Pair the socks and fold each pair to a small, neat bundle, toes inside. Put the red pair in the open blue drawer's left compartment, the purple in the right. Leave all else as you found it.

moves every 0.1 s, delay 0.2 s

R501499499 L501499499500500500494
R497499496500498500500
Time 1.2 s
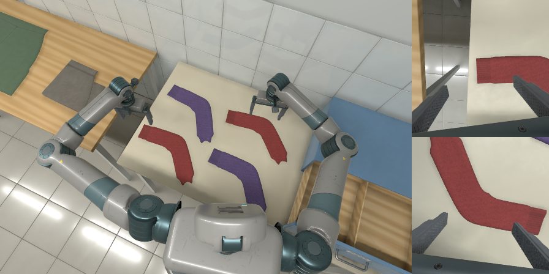C567 R575792402500600500402500521128e627732334 L420785391500600500598500479128e368727325

R492499492500495500491 L501499499500501500480
R480499482501488500500 L501499498500502500500
R467499472501480500488 L501501498501504500475
R454499462500471500500 L502509498501505500500
R444499455500465500491 L502520499500506500477
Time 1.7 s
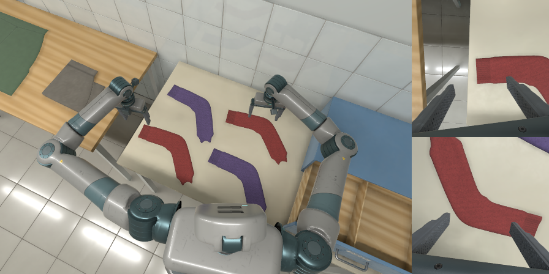C567 R572792400500600500401500516119e627733334 L420785391500600500598500478102e368727325

R439499450499462500500 L503534499500506500500
R437500448499461500491e476504511 L502545499500506500490
R436499447499461500500e470502514 L502546499501505500500
R436499447499461501491 L502539498500504500500
R436499447499461501500 L502526498
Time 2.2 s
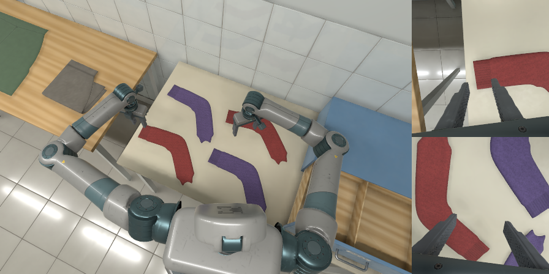C567 R549792381501600501406501466093e621735336 L421795391500600500595500470044e368730324

R437499447499461501492 L502513499
R437499448500461500500 L501504499
R437499447500460500491
R436500448500460500500
R437502448499461500492
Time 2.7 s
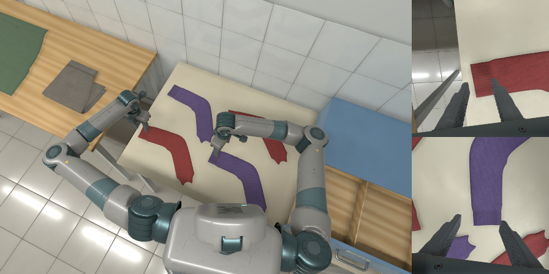C567 R521792358500600501442501419076e603736343 L421807391500600499594499466044e369734324

R438510449499462500500
R439522449499463501496
R446532455500466501500
R456536463500472501500
R471529475500481501500
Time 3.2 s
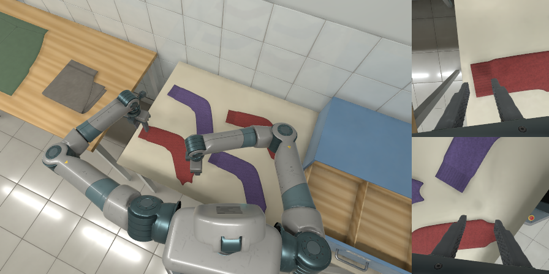C567 R490797334500600500503500400055e576738347 L421807391500600500594500467044e369734324

R484518485500490501500
R493507493500496501500
R498502497
hold
R501499499500500500500
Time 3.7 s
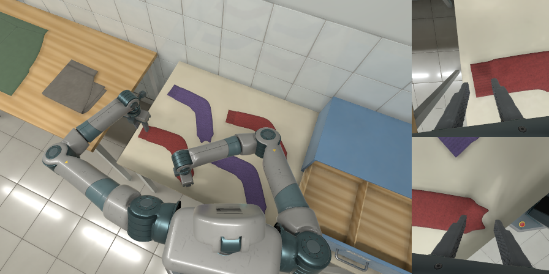C567 R480807325500600500526500403055e562744344 L421807391500600500594500467044e369734324

R501499499
hold
hold
R501499499
R502498498 L501498498
L501497498
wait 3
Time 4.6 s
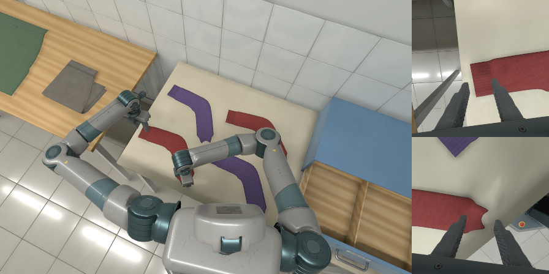C567 R480807325500600500526500403055e562744344 L421807391500600500594500467044e369734324

R500500499 L501500499
R500503500 L499503499501501501500
R500508500 L497508500
R500518501 L497518500
R501526500 L498526500500500500500
R501525500 L500526499
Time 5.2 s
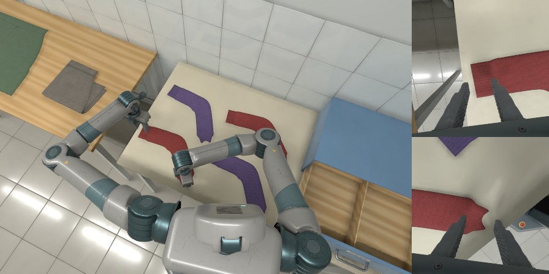C567 R480809325500600500526500403055e562745344 L421809391500600500594500466044e369734324

R501519499 L500519499
R500510499
hold
hold
R499503503499500500491 L503503498500500500494
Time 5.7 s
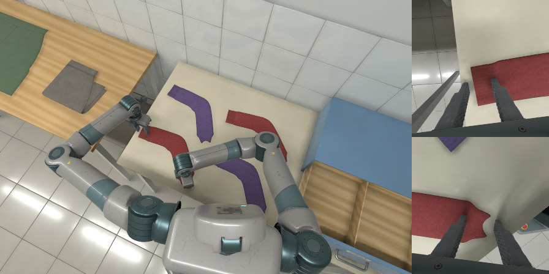C567 R480817325500600501526501403055e563749342 L420817391500600500594500466044e370738324

R499503506499500500476 L506503497500500500481
R498503509 L508503496
R498503509499500500490 L509503495500500501490
R498503511499500500490 L510503495500501501490
R498503510500500500490 L509503495500501501493
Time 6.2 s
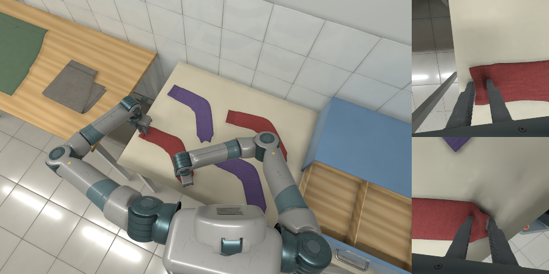C567 R479817328500600501526501403021e563749342 L422817390501600500594499466015e370738324

R499503508500500500490 L507503496500500500493
R500503505500500500495 L505503497
R501503503500500500495 L504503497499500500495
R501503502
R501503502 L503503498
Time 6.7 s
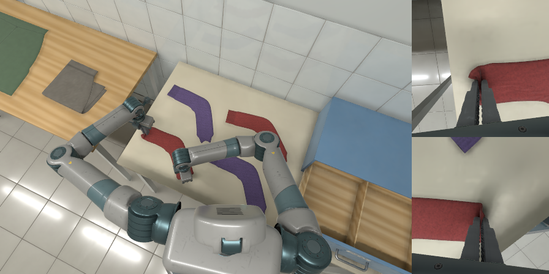C567 R478817331499600500526501403004e562748343 L425817389500600501594500466004e371739324

R501501502 L503501498
R501493501500500499490 L503493498500500500500
R501483501 L502483498
R500474500 L501473498
R501471498 L501469498
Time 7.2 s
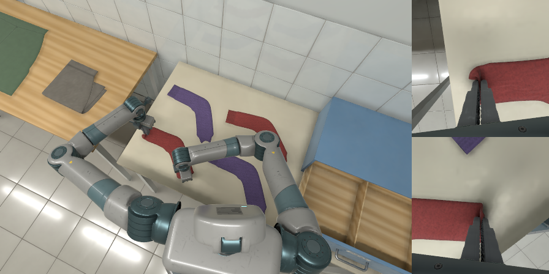C567 R478816332500600501526501403004e562748343 L426816389500600500594500466004e371739325

R501478498 L501478498
L501489499
L501497499
hold
hold
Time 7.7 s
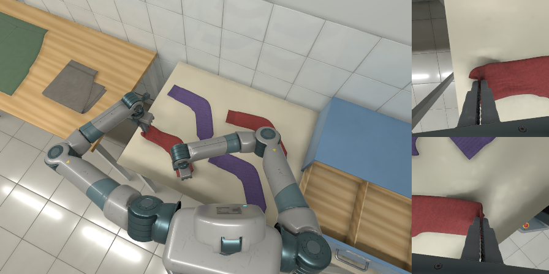C567 R478807332500600501526501403004e562743344 L426807389500600500594500466004e370736325

hold
hold
R501489499 L501488499
R503477499 L502477500
R510461502 L510461502
R522454504 L521453504
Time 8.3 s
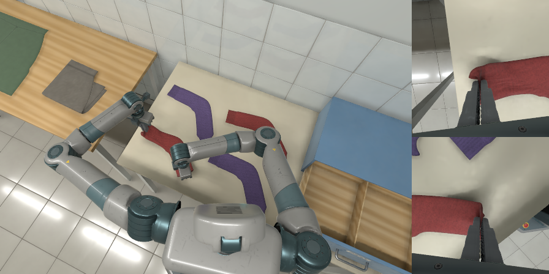C567 R478806332500600501526501403004e562742345 L426806389500600500594500466004e370736325

R539458510499499500500 L538457509e522498531
R554469514 L551468513500499500500
R566483518499499500500 L562482516
R571493518 L568492518500498501500
R574498519500499499500 L570497519e552509546
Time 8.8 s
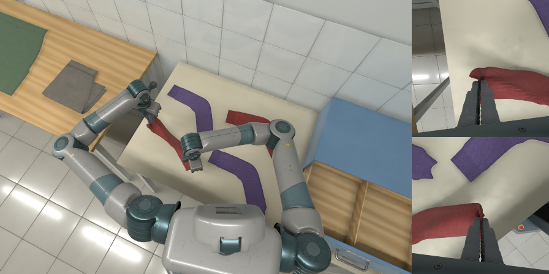C567 R492789336500600500527500404004e573733348 L439789393500600500594500466004e376734334

R574499519500498499500 L571498519e553502544
R575499519 L570498518501499500500e555500541
R574499519 L571499518e555494538
R575499519500499500500 L571499518501498499500e558494535
R574499519 L571498519e562493533
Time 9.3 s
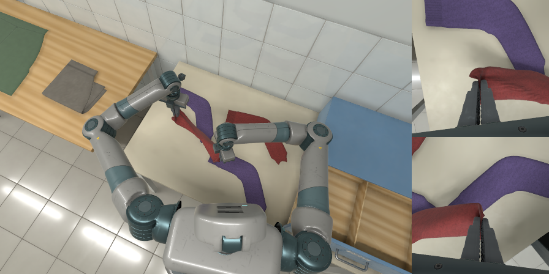C567 R524788345500600500528500404004e605731344 L469788402499600500595501468004e398737354

R575500519500498500500 L571499519
R574500519 L571499519501499500500
R575499520e554490462 L571499519
R574499520500499499500e549490462 L571498519501498500500
R575499520e544489462 L570499518
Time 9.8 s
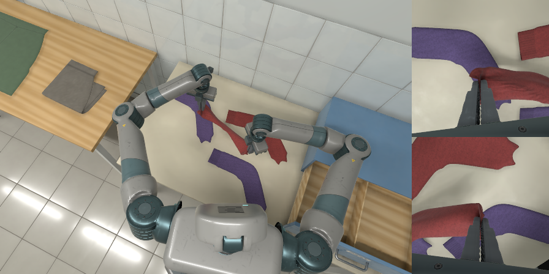C567 R557789354499600500530500405004e635728330 L500788411500600500595500470004e425735368

R574499519501498499500 L570499518
R573499519 L569499519501499499500
R570500518 L567500518
R561504516500499499500 L557504516501498500500
R548510512 L544510511
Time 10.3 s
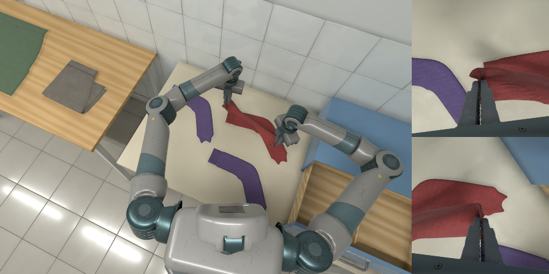C567 R589789363499600500532500405004e655724313 L531788419500600499596500471004e457732373

R525520502 L523520502
R505529492 L503529493502500499500
R488536483 L487537484
R479539479 L479540478e469530497
R477539477e497520498 L477539476
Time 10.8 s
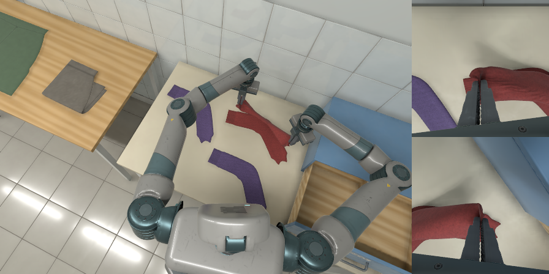C567 R605795366500600500533500405004e662725304 L546794422499600500596501473004e477732371

R479536478500500501510 L479536477
R484527481500500501503 L483528482
R490518485500500500528 L486518489499500500517
R496508485 L485508496
R502503483500500500540 L482503501499500500532
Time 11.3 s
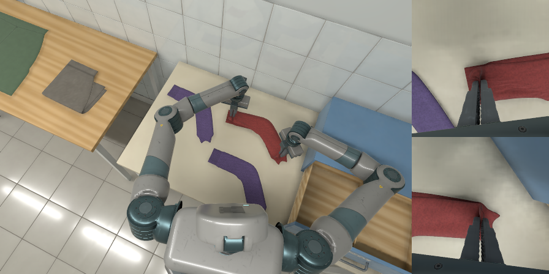C567 R596812357500600500533500405008e660734302 L537812413500600501596500472004e464744370

R504499482501500501529 L481498504
R504496485502500501500 L482494504500500500500
R503490495506500502500 L488483502
R501484504509500503500 L493474501
R499484508509500503500 L497474500
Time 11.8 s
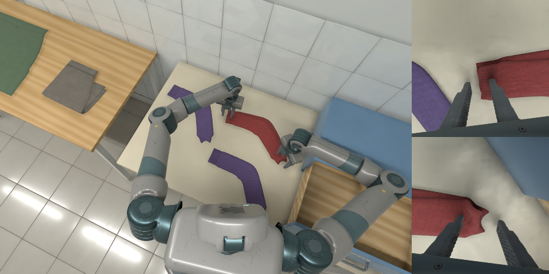C567 R597813351499600501533501406066e663735298 L531813413500600500596500473036e457746369

R498489507506500502500 L499482499
hold
L499496500
R499498500
hold
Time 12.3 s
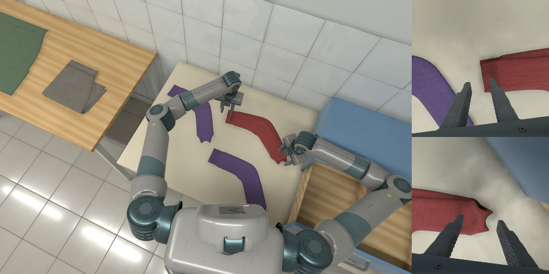C567 R597809353496599511533512406066e666733293 L529805414500600500596500473036e456742371

hold
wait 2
R498499499 L498499499
L497500500
R497499499
hold
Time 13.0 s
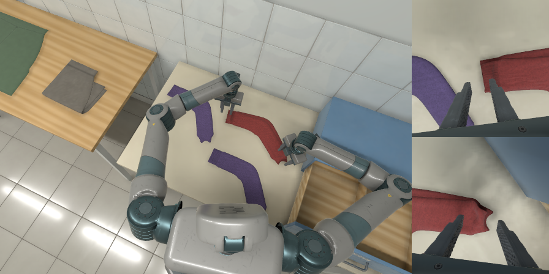C567 R597808353496599511533512406066e666733293 L529805414500600500596500473036e456742371

L499499499
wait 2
R500499500 L494492500
R500501500 L486484502500499500500
R500511500 L472473505
R499520499 L459468508500498500500e468482503
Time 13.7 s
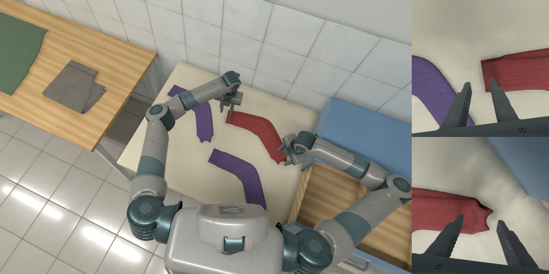C567 R597808353496599511533512406066e666733294 L529805414500600500596500473036e455742371

R499523499500499500500 L447471511500498500500
R499517500501499500492 L439478513500498500500
R498510503 L435488513499498500500
R497504506502500500486 L434495513500497500500
R496503508503500501500 L434499514500497500500
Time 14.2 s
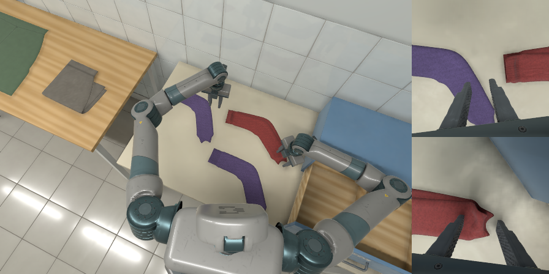C567 R597816353496599511533512406058e665737293 L511793418500600501597500475036e440736371

R496503511504500502484 L434500514500497500500
R495503512505500502500 L434499515e461493489
R495503513505500502490 L434499515500497500500e463492488
R495503513505500501490 L434500515e466492488
R495503512504500501490 L435499514500497500500e469494487
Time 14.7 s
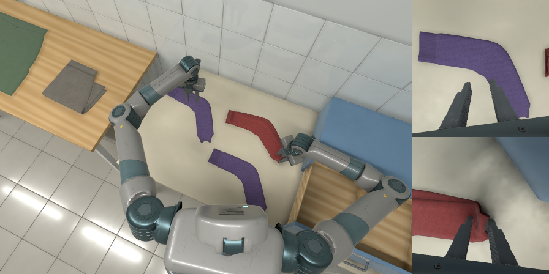C567 R596816356495599514533515407031e665738294 L482792424500600500598500479036e420734366

R496503509504500501490 L435500514500497500500e472494488
R497503506503500501493 L434499514
R498503503502500501493 L434499514500497501500
R499502502 L434498514
R499503502 L435499514500497501500
